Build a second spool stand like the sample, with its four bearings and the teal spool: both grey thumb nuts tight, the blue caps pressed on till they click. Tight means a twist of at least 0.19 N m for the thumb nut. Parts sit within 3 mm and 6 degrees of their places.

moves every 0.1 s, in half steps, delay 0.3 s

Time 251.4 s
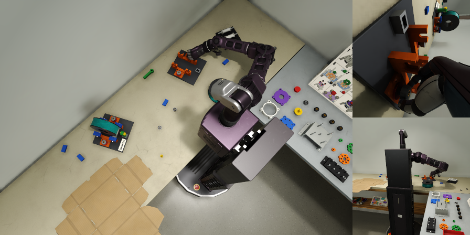C573 R517819448448571547433501425012t512521604i513555605m505536562r492534556l482533550e604762411

Rt503531487m500500497r500500498
R499500497500500500500t504533484i507468482r500500498l501500498
Rt504534483i507467481m500500497r500500498
Rr499500498l500501498
R499500497500502500500m500500498r499500498l500500498
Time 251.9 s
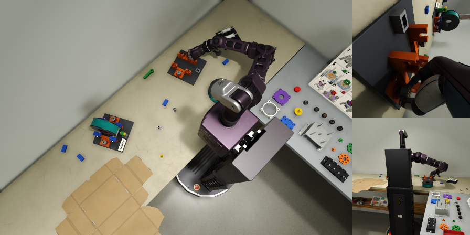C573 R517819448448571547433501426009t513523604i513554605m506536557r492534551l482533546e604762411

R498500496500510500500
R498500496500520500500m500501499r500501498l500501499
R496500495500524500500
R496500495500526500500
R498500496500526500500e502470511
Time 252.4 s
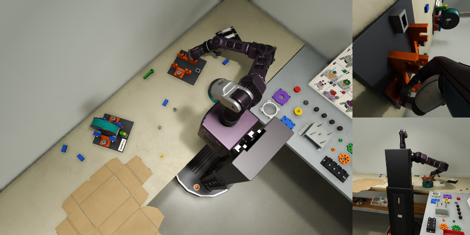C573 R517819448449571549431500428009t513524604i513554605m506536554r491534549l482534544e605761411

R498500496500526500500
R498498496500524500500e498474511
R496498495500518500500t508535483i507469483m500501499r500501499l500500499
R498498496500516500500
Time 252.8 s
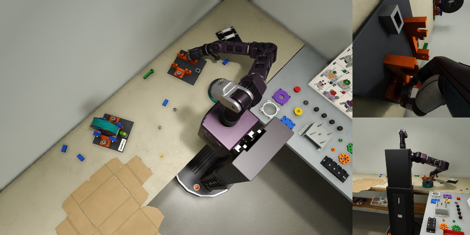C573 R517819447459571557419500441010t510523604i513553604m506537554r492535548l482535543e606757412

R501498498500512500500i506471484
hold
Rt510537482i506471485
hold
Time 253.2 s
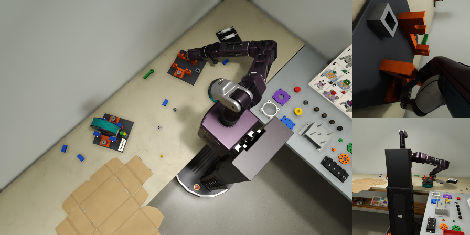C573 R516819447466571562413500451010t509521604i513551604m506538553r492535547l482535543e606756412

hold
R498498499501510498500
R498498499501518498500t511537482
R500498500501522498500
R500498500501522498500
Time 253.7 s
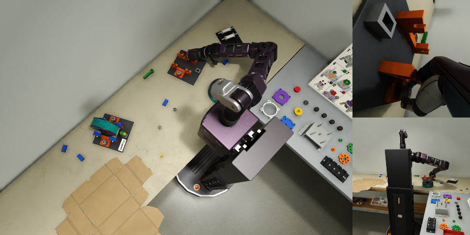C573 R516819447468571563411499455011t509522604i514551604m506538553r492536547l482535542e606757411

R500498500501522498500
R501498498503522499500t511538481i506472485
R501498498503516499500
hold
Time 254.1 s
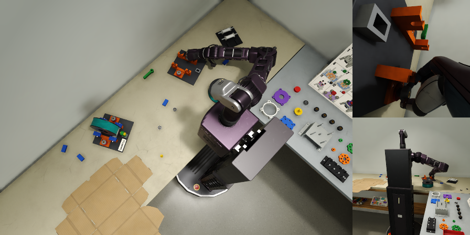C573 R516819447475571566407500464011t510521604i514551604m506538553r492536547l482535542e607764408

hold
Rt509530488i504478490
Rt503511498i501492498
Rt500499500i500501500
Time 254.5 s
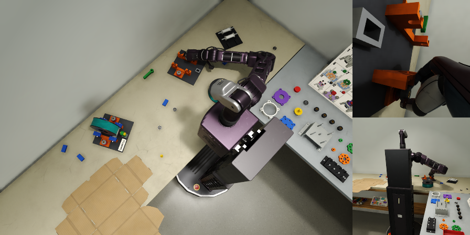C573 R516819447482571569403500475011t510522604i513551604m506538553r492536547l482535542e607769405

Rt500497500i499503500
Rt500495499i499504500
Rt502494499i500507500m500499504r500500503l501498502
Rt502497500i499508501m500498506r500499503l500498504
Rt502500501m500499507r500498506l500499503
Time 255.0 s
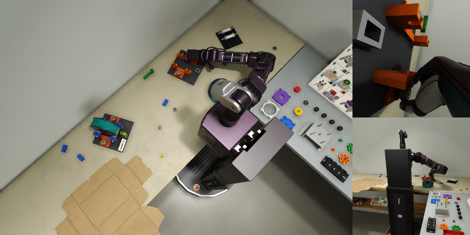C573 R517819447483570569403500475015t510519604i513555604m506538553r492536547l482535542e607769405

Ri500501501m500500506r500500504l500500505
Rt501502500r500500503
Rr500500502
Rt501501500r500500502
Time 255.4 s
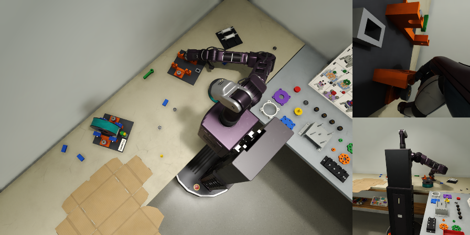C573 R517819447483570569403500476022t511516604i512563605m506536559r492534551l482533546e607769405

Rl500500501
Rm499500501r500500501
R498484499t500488500i500512500
R499456497t500478500i500522500r500499501
R497426493497498501500
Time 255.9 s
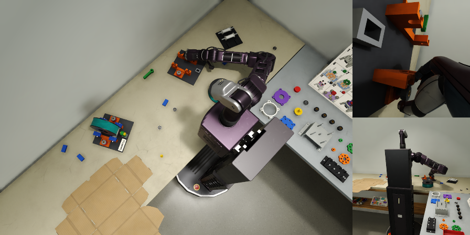C573 R517819447483570569403500476019t512517604i513561606m506537562r492534554l482533549e607769405

R491406485494496498500i500515499
R488398478491496496500
R487396472489494495500i500501500
R488398471488494497500
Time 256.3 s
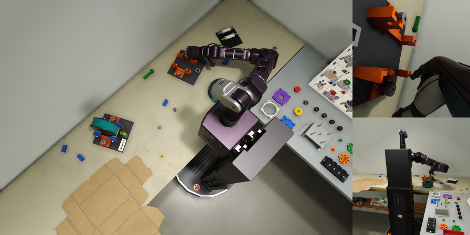C573 R517808447482571568403500475048t512498605i513580606m505537562r492534556l482533550e609765407

R490398472488494497500
R505406482486492496500
R532424499486492496500
R556460520486492496500
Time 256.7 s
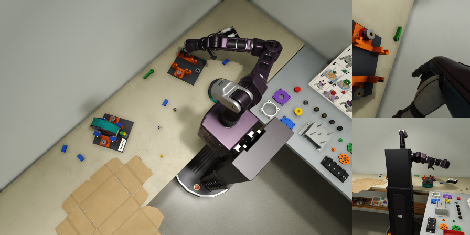C573 R514787441482577562404501471052t513495604i513583606m505537562r492534556l482533550e609754411

R573500538489494495500
R579530547492496497500
R581542551494498498500
R580544553494498498500
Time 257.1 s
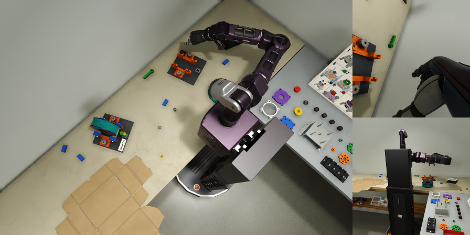C573 R520775441482582554406501466052t513495604i513583606m505537562r492534556l482533550e613743411

R580546553495498497500
R578544552495498497500
R580544550495496497500
R580544550494496498500
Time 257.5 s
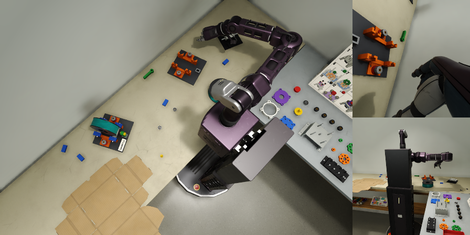C573 R539784453482585549407500464052t513495604i513583606m505537562r492534556l482533550e621732406

R578542549494496498500
R576542548
R573540546495498497500
R568538542495498497500
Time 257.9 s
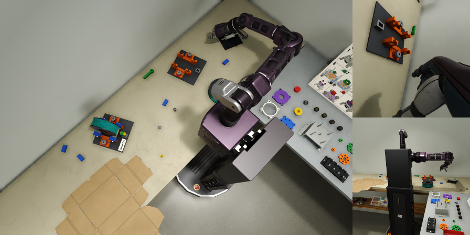C573 R554792462482587545407500462052t513495604i513583606m505537562r492534556l482533550e622731405

R557532537497498498500
R540524526498498496500
R519510510
hold
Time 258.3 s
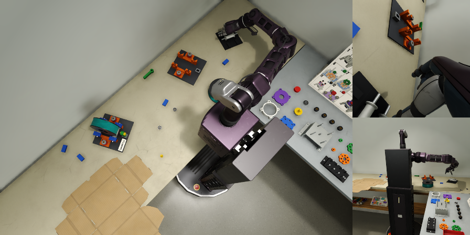C573 R571802473482589541408499460052t513495604i513583606m505537562r492534556l482533550e619739408

hold
hold
R498500499 B500499500
B500492500
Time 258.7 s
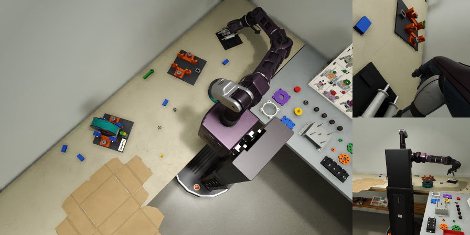C573 R575804476482590540409500459052t513495604i513583606m505537562r492534556l482533550e616743409

B500480501
B501470502
B501469502
B500477501
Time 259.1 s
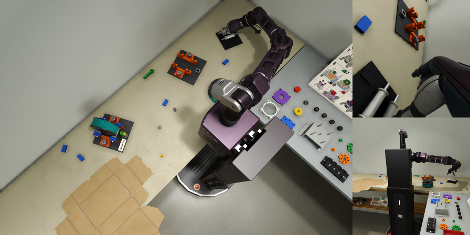C573 R576803477483590540409501459052t513495604i513583606m505537562r492534556l482533550e617743410

hold
hold
hold
hold
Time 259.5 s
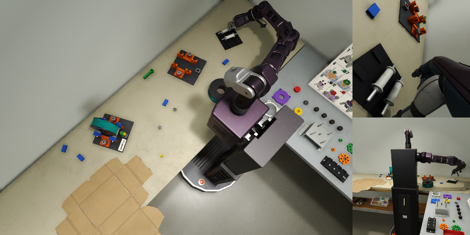C573 R584805487482590539409500459052t513495604i513583606m505537562r492534556l482533550e625743419

hold
hold
hold
hold
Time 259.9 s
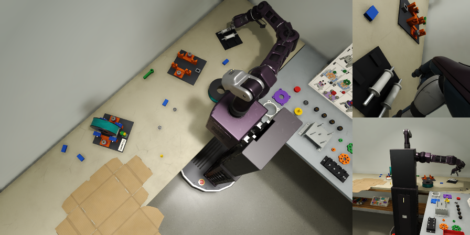C573 R583803485483590540409501459052t513495604i513583606m505537562r492534556l482533550e625743419

hold
hold
R490522486
R480544475
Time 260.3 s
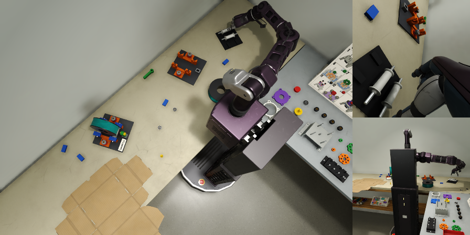C573 R583804485483590540409501459052t513495604i513583606m505537562r492534556l482533550e625743419

R479556474
R483554479
R490548486
R494538494
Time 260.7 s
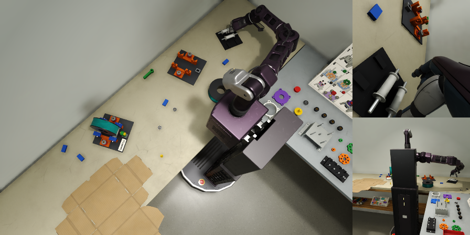C573 R581810483483590540409501459052t513495604i513583606m505537562r492534556l482533550e625744418

R498522496
hold
hold
R498498499
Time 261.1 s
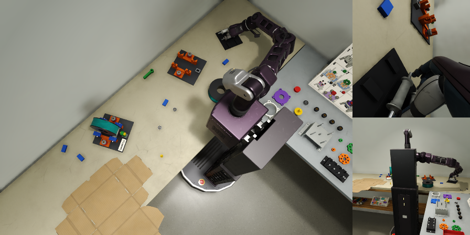C573 R579819481482590540409500459052t513495604i513583606m505537562r492534556l482533550e624749418

hold
hold
Rt500505500i500497500
hold
Rt500505500
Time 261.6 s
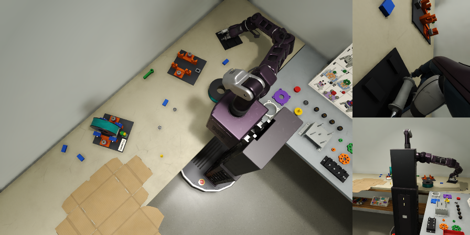C573 R579820481483590540409500459052t513495604i513583606m505537562r492534556l482533550e624750418

Rt500504500i500498499
Rt500504500i500497500
Rt500504500i500496500
Rt500504500i500495500
Rt500504500
Ri500496500
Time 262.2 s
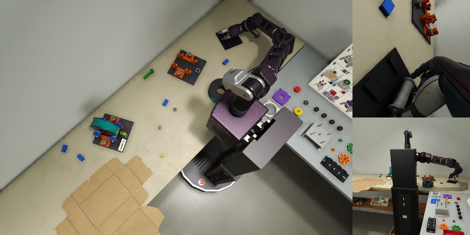C573 R579820481483590540409500459043t513502605i513578605m505537562r492534556l482533550e624750418

Rt500503500i500496500
Rt500498500i499500500
Rt500505500i500494500m500500499r500500499
Rt501513499i501487499m501500497r500500498l501500498
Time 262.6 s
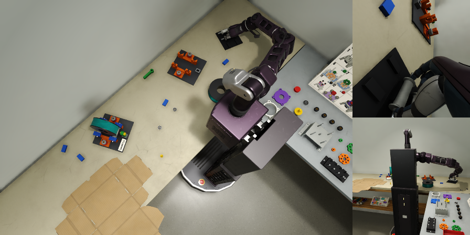C573 R579820481483590540409501459037t513506605i513574605m505537562r492534556l482533550e624750418

Rt501519498i501481498r500500497
Rm500500497
Rt501520498i501480498m500500497r500500498l500500498
Rr500500498
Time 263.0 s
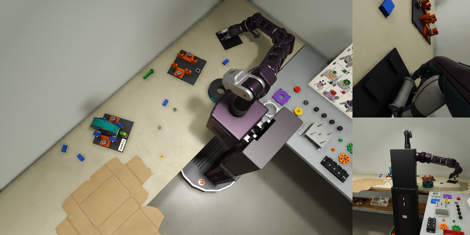C573 R579820481483590540409501459036t513506605i513572605m505537561r492534555l482533549e624750418

Rm500500497r500500498l500500498
Rr500500498l501501498
R499494497
R498468496500498500500m500500498r500500498l500501498
R491442492
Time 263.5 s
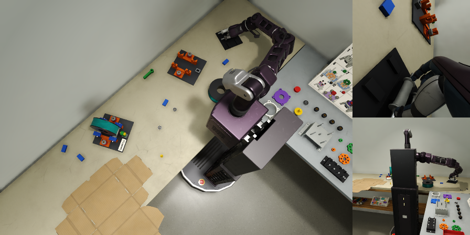C573 R579820481483590540409501459035t513507605i512571605m505537557r492533551l482533546e624750418

R468432472502490501500
R446440448500482500500m500501498r500501499l500501499
R429452434500476500500
R424466430499474502500
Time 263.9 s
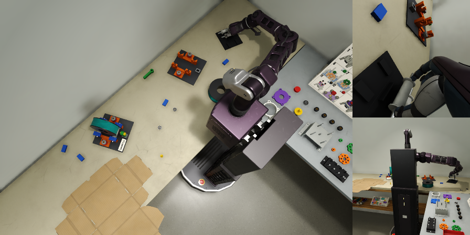C573 R578812480482590540409501458035t513507605i512571605m505537554r492533549l482534544e626745418

R420474428499472502500r499501499l500500499
R420478426499472502500
R418484424500472500500
R419492427502474501500
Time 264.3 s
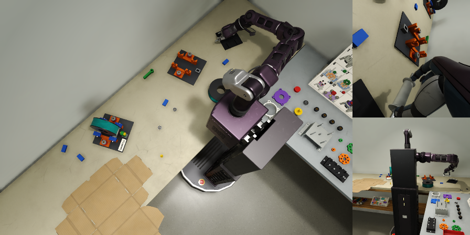C573 R564803466475590536418500443035t513507605i512571605m505538553r492534548l482535543e628738417

R417502426499474502500t500520498r500501499
R419510427499474502500
R420514428500472500500e460548517
R424518430500474500500e455546518
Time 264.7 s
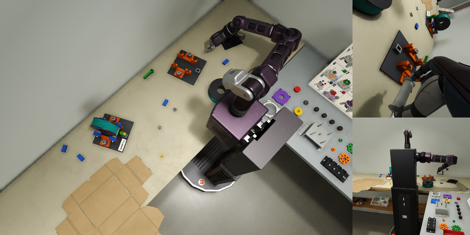C573 R547801451469590532430501428035t513507605i512571605m505538553r491535548l482535543e626741418

R429516437500478500500
R438516442499480502500
R450512453499482502500
R460510462500486500500
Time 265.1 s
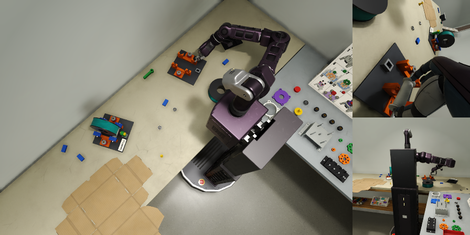C573 R532804438464590526443501418035t512507605i512571605m505538553r491536547l482535542e618751421

R475506476500492500500
hold
R499498497
hold
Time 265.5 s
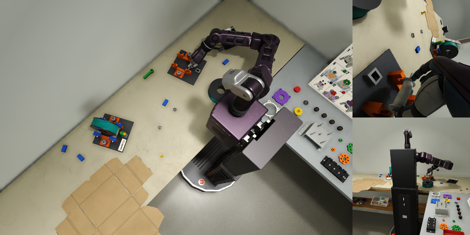C573 R521807427461590520455500411035t512507605i512571605m505538553r491536547l482535542e610759423

hold
R498502499
R498506499
R501508498
R501508498
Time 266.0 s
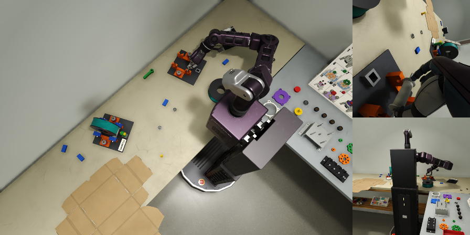C573 R520807427460590520455500411035t512507605i512571605m505538553r491536547l482535542e609760423

R501508498
R499510497
R499510497
R499508497
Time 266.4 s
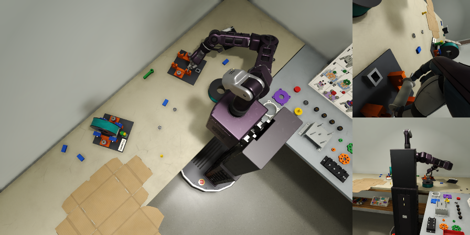C573 R520808427460590520455500411035t512507605i512571605m505538553r491536547l482535542e609760423

R499508497
R499510497
R498510499
R498508499
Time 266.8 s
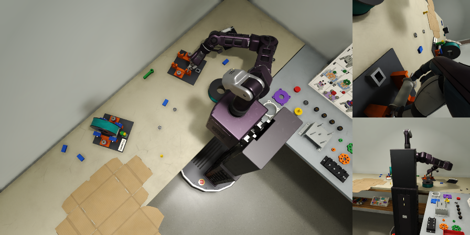C573 R520811427460590520455500411035t512507605i512571605m505538553r491536547l482535542e609761423

R499506497
hold
hold
hold
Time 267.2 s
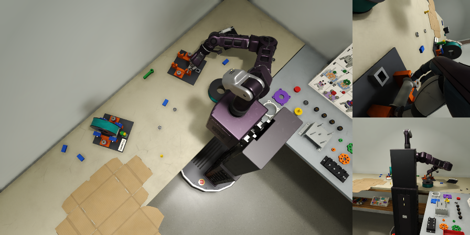C573 R520813427460590520455500411035t512507605i512571605m505538553r491536547l482535542e608762422

Rt501510500i502490500
Rt501500500i501500500
Rt500498500i500502500
Rt500496500i500505500
Rt500494500i500507500m500499502r500500501l500500501
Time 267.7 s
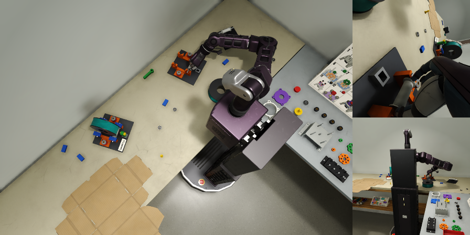C573 R520813427460590520455500411036t511506605i511571605m505538553r491536547l482535542e608762422

Rt501494500i501508500m500500505r500497503l500498504
Rt502495500i502507500m500500505r500498505l500499503
Rt503497500i503504500m500500505r500499503l501498505
R500494500m500500504r500500502
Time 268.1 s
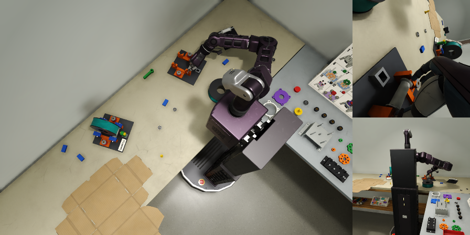C573 R520813427460590520455500411043t510502605i511576605m505538554r491536547l482535543e608762422

R500480500t503499500m500499504r500501503l501499503
R498466506t501501500i500498500m500499503
R499456516t500502500i499497500r500501503l500500502
R498454525t499502500r500500502
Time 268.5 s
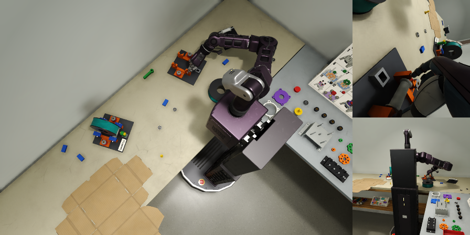C573 R521812427460590520455500411050t513497605i514582605m505537560r492534552l482533548e608762422

R498460532
R500472526t499501500
R498486513
R499496502
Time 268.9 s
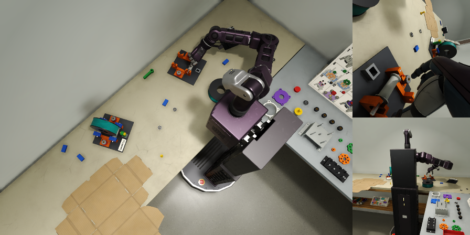C573 R521804431460590520455500411046t513499605i513579605m505536562r492534555l482533550e608759424

hold
hold
hold
hold
R499500497
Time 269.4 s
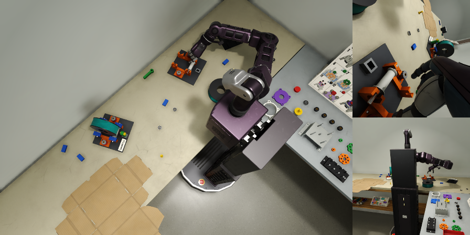C573 R521801434460590520455500411045t513500605i513579605m505536562r492534555l482533550e607758424

hold
R499500497
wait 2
R518500519500506500500t500496500i500504500
R540502541500514500500
R559502560500520500500
R566502570500522500500
R570502575500524500500
R569502574501524498500e529468493
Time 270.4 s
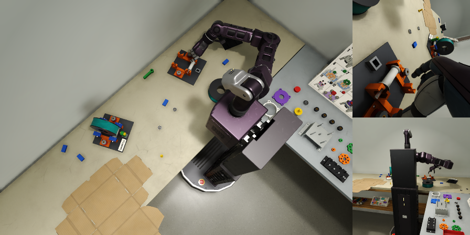C573 R524802438461590521451500413050t512497605i513582605m505536562r492534555l482533550e610757424

R569502574501524498500
R569502574501524498500
R571502573500526500500
R570502572500526500500
